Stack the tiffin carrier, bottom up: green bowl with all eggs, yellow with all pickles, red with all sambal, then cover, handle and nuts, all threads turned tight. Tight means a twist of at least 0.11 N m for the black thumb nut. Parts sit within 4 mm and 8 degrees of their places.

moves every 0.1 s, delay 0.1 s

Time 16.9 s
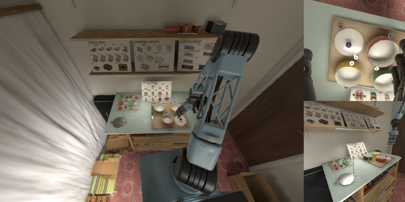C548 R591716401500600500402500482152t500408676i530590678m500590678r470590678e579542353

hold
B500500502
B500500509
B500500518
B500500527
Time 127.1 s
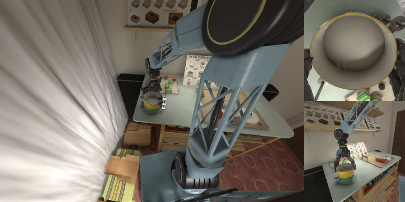C548 R506646388500600500438500578148t500412676i530578680m500583678r470578680e543510302

Rt500504501i500498500m500496501r500498500
Rt500499500i500501500m500501500r500501500
hold
Ri500501500m500501500r500501500
Rt500500501i500501500r500501500
Rt500498501i500503501m500503501r500503501
Rt500495500i500508500m500505500r500507500
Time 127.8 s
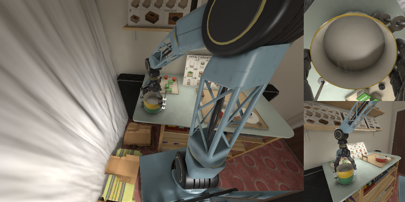C548 R506646388500600500438500578152t500409675i530580680m500586678r470580679e543510302

Rt500494498i500511498m500508498r500511498
Rt500497498i500509497m500505498r500509497
Rt500499499r500506497
Rr500503498
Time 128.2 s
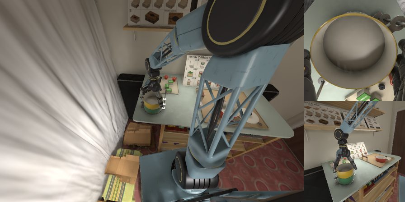C548 R506646388500600500438500578152t500404674i530590678m500593677r470590678e543510302

Rr500502499
Rt500501500i500501499
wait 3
R501496500
R501492500
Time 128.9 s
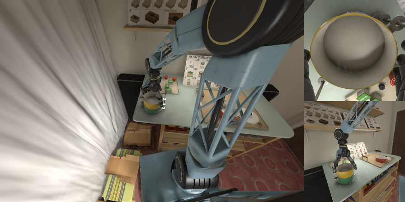C548 R506646388500600500438500578152t500405674i530593676m500594676r470593676e543510302

R500485500
R500481500
R500482500
R500488500
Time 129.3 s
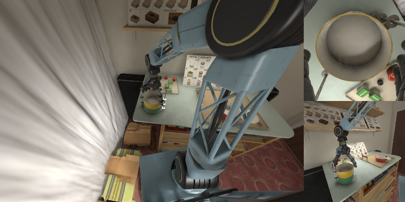C548 R506639388500600500438500578152t500405674i530593676m500594676r470593676e544509299

R500494500
hold
hold
hold
hold
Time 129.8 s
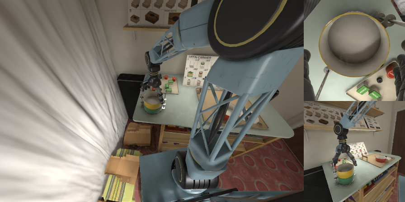C548 R506637388500600500438500578152t500405674i530593676m500594676r470593676e544508297

Ri500505498m500499500r500505498
Rt500501501i500513493m500498501r500513494
Rt500502501i500522488m500498501r500522488
Rt500503502i500524485m500498502r500523486
Ri500519487m500498501r500518487
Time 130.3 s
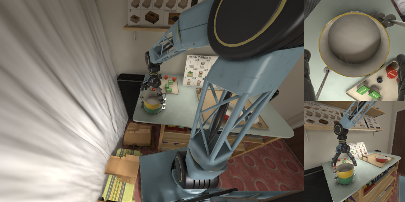C548 R506637388500600500438500578152t500405675i530605670m500592677r470606671e544508297

Rt500501501r500511491
Ri500505496
Rr500504496
R500499500t500502500m500498500r500502498
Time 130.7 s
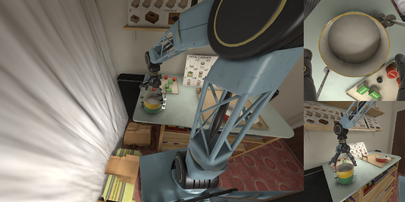C548 R506637388500600500438500578152t500407676i530625657m500590678r470623659e544508297

R500494500t500505500m500495500r500502498
R500486502t500508500m500492500
R500474507501502500500t500510500m500491500
R499465515501504501500t500510500m500490500
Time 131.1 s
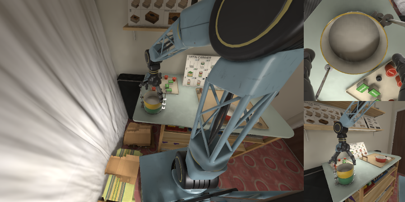C548 R506633389500600500438500578146t500414676i530624657m500583678r470622660e544508296

R498467529500507501500t500509499m500490499
R498476543499510500500t500507499m500489499
R496491553499513500500t500506500m500490500
R495503555500515501500t500506500m500490500
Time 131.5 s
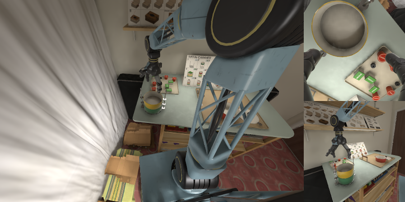C548 R505621402499600500447500585122t500424676i530624657m500570678r470622660e544509299

R494513555500515501500t500507500m500489500
R494519554500515501500t500508500m500488500
R492524552501516501500t500509499m500488500
R491527549501517501500t500509499m500488500
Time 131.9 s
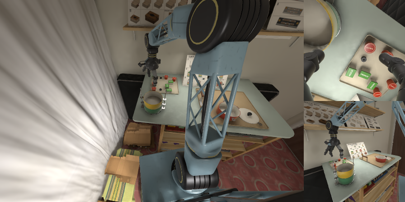C548 R503626424498600499467500594102t500432676i530624657m500556678r470622660e542516320

R490530548501517501500t500509500m500489500
R491532548501517501500t500509500m500489500
R494531548501515501500t500509500m500488500
R498527549501513501500t500510500m500488500
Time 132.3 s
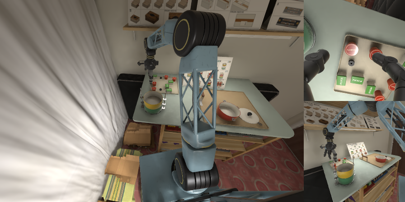C548 R499640447497600499493500600075t500443676i530624657m500541678r470622660e536531345

R504521552501511501500t500509500m500495500
R509516554501509501500t500510500m500495500
R513511555501506500500t500511500
R515509554501504500500t500512500
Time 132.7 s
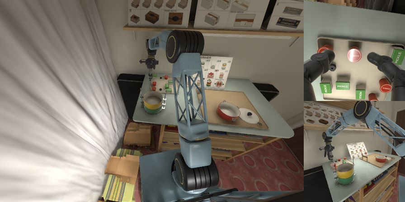C548 R501646469496600499506501600057t500454676i530624657m500534678r470622660e534547362

R517508552501503500500t500512500
R519508549t500505499i500499501m500491498r500502498
R517513545501501500500t500501500i500500499m500499500r500503497
R515518540501501500500t500502500m500501500
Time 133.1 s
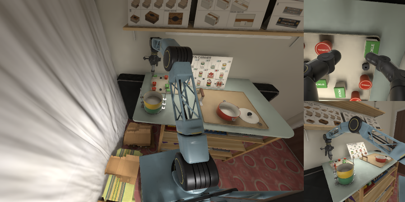C548 R508649487496600499509501600043t500463676i530624658m500529677r470621660e534562373

R510520528t500503500i500502498m500504501r500505496
R505517514i500503497
R503511507i500506495
R503509506i500508493r500513489
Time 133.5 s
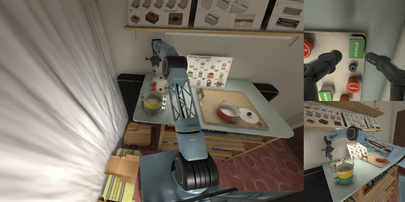C548 R511655496496600502510499599044t500465676i530614666m500532678r470613666e534576382

Ri500510492r500514487
R503504505i500512490r500516486
Ri500513489r500517485
R504507506r500520483
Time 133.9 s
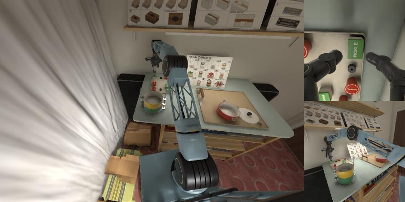C548 R511655496496600502510498600044t500465676i530613666m500532678r470612666e534576382

R505511507497501501500i500514488r500521481
R506517509496501501500i500515486r500523480
R507522511i500516485r500524478
R507524511i500517484r500525477
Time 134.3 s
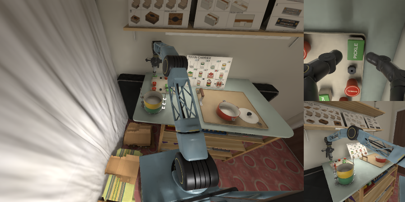C548 R511658497496600503510498599044t500465676i530613667m500532678r470613666e534576383

R506523511i500521480r500526476
R506524511494500501500i500522478r500525477
R506522511i500523478r500526474
R506519510i500524476r500528474
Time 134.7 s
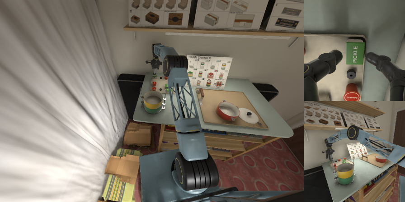C548 R511662498496600506511495599044t500465676i530610669m500532678r470610668e535576383

Ri500527473r500531470
Ri500526474r500533468
R505516509492500500500i500526474r500533468
Ri500526474r500535464
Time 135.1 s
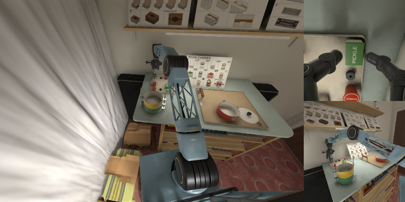C548 R511663498495600505511495599044t500465676i530611669m500532678r470610668e535576383

Ri500525475r500537462
R506512509i500525475r500538459
R506507509i500524476r500539457
R506499510i500523476r500538458
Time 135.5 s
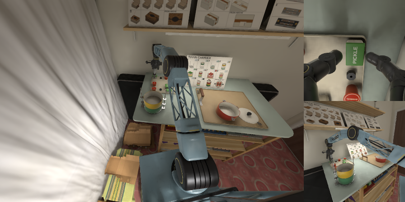C548 R511663497495600504511496599044t500465676i530612668m500532678r470612667e535576383

R506491512i500521478
R506486513i500521478r500536458
R506484512i500521478
R506486511i500522477r500538456
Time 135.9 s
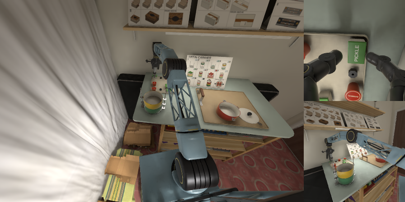C548 R511660496495600496510505599044t500465676i530613667m500532678r470613666e534584385

Ri500521478
Ri500521477
R504494511i500521478r500538455
Ri500521478
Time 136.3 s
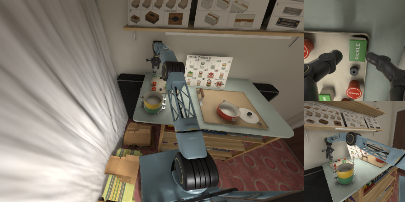C548 R511659496494600493510507599044t500465676i530614666m500532678r470614665e534587386

R504489510506503499500i500520478
R505483508505506498500i500520479r500537455
R507478505505511498500i500520479r500537455
R508477501505516497500i500519479r500536454
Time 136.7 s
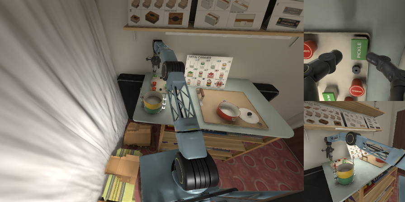C548 R511656495495600492515508598044t500465676i530616664m500532678r470619662e534586386

R510479498505519497500i500519480r500534454
R511482495505520497500i500518480
R511487493504520498500i500516482r500525461
R511490489503520498500i500515482r500520465
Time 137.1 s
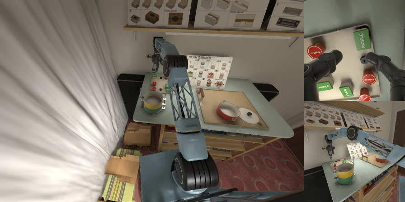C548 R514649491496600496543505590044t500465676i530623658m500532678r470637643e535572379

R508494485502519498500i500515482r500499501
R506495482501519499500i500509489r500492509
R507496481501518499500i500498502r500490511
R510498481500518499500i500495506
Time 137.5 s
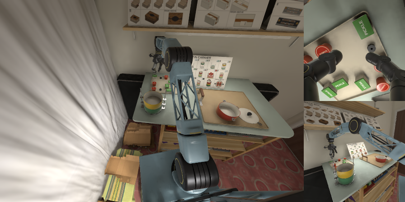C548 R517647485497600499563503577044t500465676i530633648m500532678r470631650e535562374

R511499481500518499500i500495505r500497503
R511500481500519499500i500497503
R512499480500518499500i500497502
R513500479500518499500i500498502
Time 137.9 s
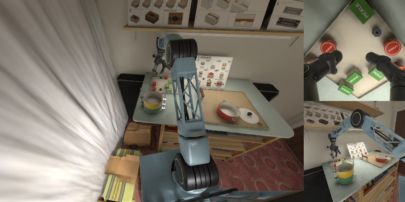C548 R522647476498600500583502555044t500465676i530626656m500532678r470624658e535550365

R515502478500518499500
R516502478499518499500
R517502477499518499500
R519503477500518499500
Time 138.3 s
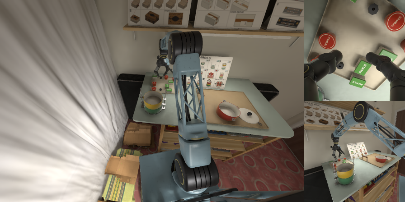C548 R528647468499600500594501534044t500465676i530625657m500532678r470624658e535544359

R521504475500518499500
R522506474500518500500
R522511475500517500500
R522515476499515499500
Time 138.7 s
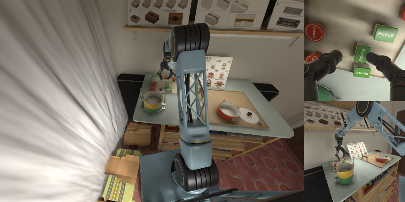C548 R537650458499600501600501508044t500465676i530625657m500532678r470624658e536537352

R516516482499511499500
R508515490
R503509497
R500504500500500500500
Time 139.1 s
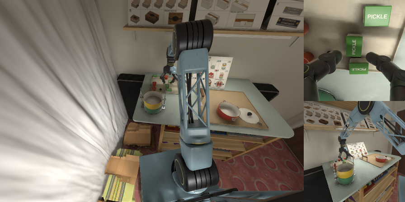C548 R543656452500600500600500496044t500465676i530625657m500532678r470624658e536534349

R500501500
hold
hold
R500504500
R500509501
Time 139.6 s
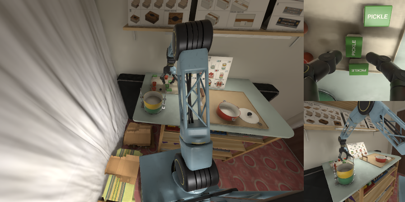C548 R543657452500600500600500495044t500465676i530625657m500532678r470624658e536534349

R500515501499500499500
R500517501
R500516501
R500514500
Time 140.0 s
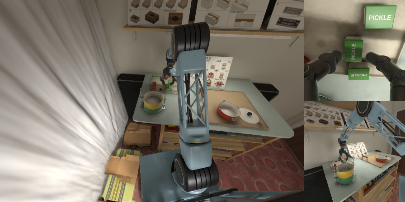C548 R543663452501600499600499495044t500465676i530625657m500532678r470624658e536537352

R500509500
hold
R500499500
hold
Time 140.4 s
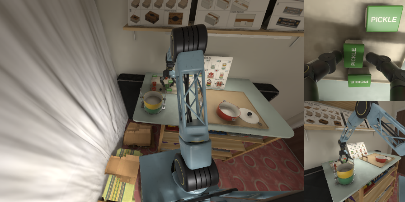C548 R543666452501600499600499495044t500465676i530625657m500532678r470624658e535538353

Rm500499500r500501499
Rt500504500m500496500
Rt500508500m500492500
Rt500510500m500490500
Rt500511500m500490500
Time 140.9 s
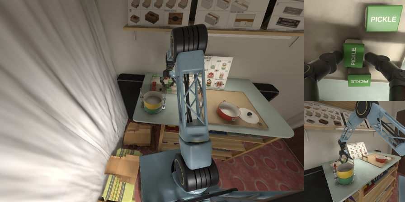C548 R543666452501600499600499495036t500469676i530625657m500528678r470623658e535538353

Rt500501499i500499501m500496498r500501499
Rt500503498i500495504m500491496r500498502
Rt500505497i500493506m500487495r500493506
Ri500493506m500489496r500491507
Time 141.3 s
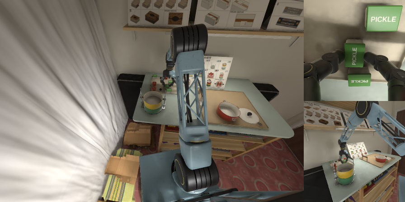C548 R543666452501600499600499495034t500470676i530623658m500527678r470622659e535538353

Rt500509498i500492506m500488497r500490507
Rt500508498i500492506r500492505
Ri500492506r500492505
Ri500492505r500492505
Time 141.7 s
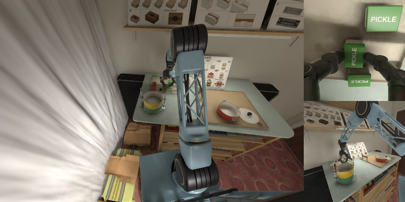C548 R543666452501600499600499495033t500470676i530614666m500527678r470611668e535538353

Ri500502498r500505497
Rr500505497
Ri500505496
Ri500505496r500505496
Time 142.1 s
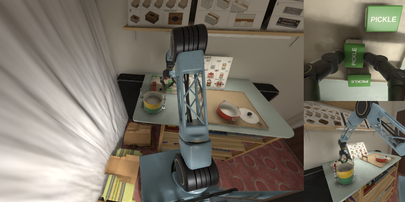C548 R543666452501600499600499495033t500470676i530611667m500527678r470611668e535538353

Ri500505496r500505496
Ri500505496r500505496
Ri500505496r500505496
Ri500505496r500505496
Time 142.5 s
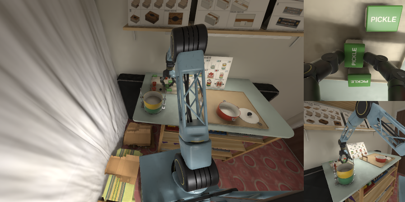C548 R543666452501600499600499495033t500470676i530617663m500527678r470616664e535538353

hold
hold
R500493499
R499485497500498500500
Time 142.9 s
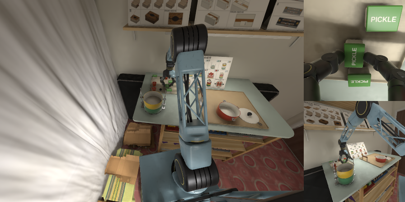C548 R543666452501600499600499495033t500470676i530621659m500527678r470620661e535538353

R495474489499492501500
R491468481497487501500
R489466477496483501500
R487469474495482501500
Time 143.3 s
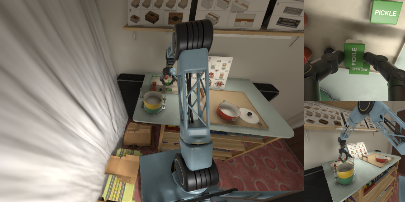C548 R541657448500600498600500505033t500470676i530621659m500527678r470620660e536533347

R486472472495481501500
R486472471495481502500
R485470471495480503500
R484469470495481503500
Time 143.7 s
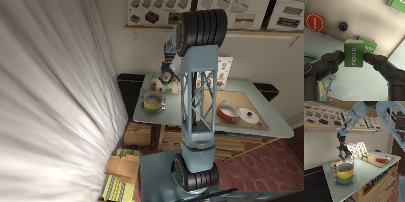C548 R534643435499600492594503535033t500470676i530621659m500526678r470620660e538524335

R483467469495481503500
R482466467495481503500
R482466466494481503500
R481466465494481504500
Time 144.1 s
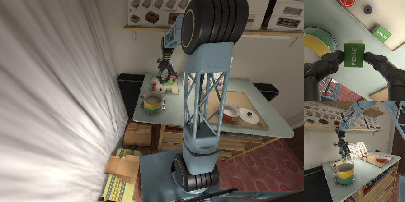C548 R528631424499599487582509556033t500470676i530621659m500526678r470620660e539519326

R481470465495481504500
R483476465495481504500
R485484465495481505500
R487491465495481505500
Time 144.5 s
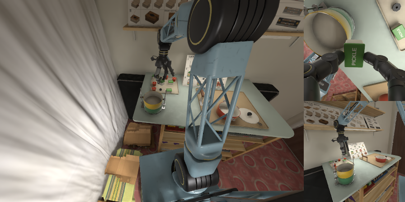C548 R520618408498598480561517578033t500470676i530622659m500526678r470620660e540513313

R488500466495481505500
R489507467495482506500
R490518468495482506500
R493526469496483506500
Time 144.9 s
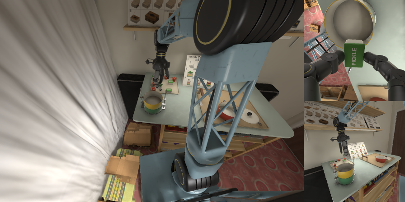C548 R515618395497597474539525589033t500470676i530622659m500526678r470620660e541511307

R494536475497486505500
R496540482497490504500
R498533491498494502500
R499521496
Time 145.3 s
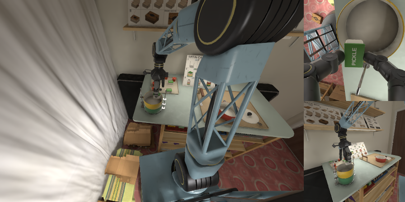C548 R513632385496595469518531593033t500470676i530622659m500526678r470620660e541511308

R500510499
hold
hold
hold
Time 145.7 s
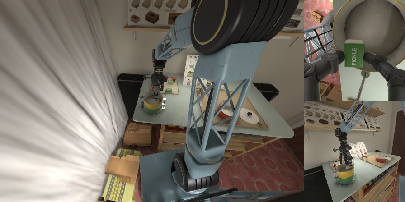C548 R513638383497595468516532593033t500470676i530622659m500526678r470620660e540512310

R500503500499499501500
R500509500498498501500
R501514500498498501500
R501516499498498501500
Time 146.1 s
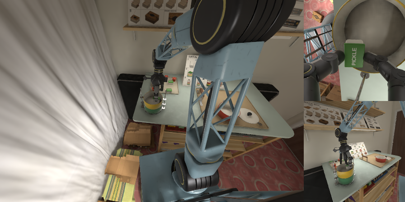C548 R512639384496594467515533593033t500470676i530622659m500526678r470620660e540513312

R501516499498498501500
R500515500
R500511500
R500507500
